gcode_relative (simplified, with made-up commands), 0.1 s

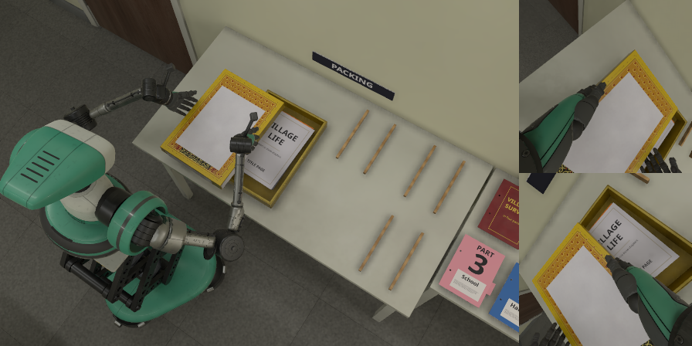R 530 -189 932, 19 86 -48, 38 -52 -77, 30, tips 56 104 74, 27 144 96, 2 154 101, -17 145 96, -40 123 85. L 532 -34 934, 16 -87 -47, -39 -49 78, 30, tips 56 -104 75, 27 -144 97, 3 -154 101, -18 -145 97, -40 -123 84. Base. Camera -48 -838 2639, 27 26 -93, 55 -83 -7

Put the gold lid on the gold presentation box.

T1 G91 G1 X5.3 Y-22.1 Z-0.3 A0.0 B0.0 C0.0 S14.2
T1 M100 (middle) 1.1 -1.1 0.3
T1 M100 (ring) -0.1 -0.9 1.6
T2 G91 G1 X4.7 Y-23.1 Z0.0 A0.0 B0.0 C0.0 S15.1
